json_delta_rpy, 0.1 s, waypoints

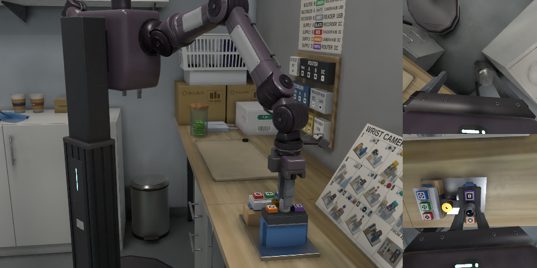R -34 -754 883, 0 1 -100, -59 -81 -1, 26. L 410 421 976, 0 0 -100, 0 100 0, 110. Base. Camera -873 -1238 1284, 72 66 -24, 68 -74 0

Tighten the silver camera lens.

{"right": {"position": {"x": -0.2, "y": 0.3, "z": 0.6}, "rotation": {"roll": 0.1, "pitch": 0.1, "yaw": -32.5}, "grip": 0.20}, "left": {"position": {"x": -0.1, "y": 0.3, "z": -0.1}, "rotation": {"roll": -0.1, "pitch": 0.0, "yaw": 0.0}}}
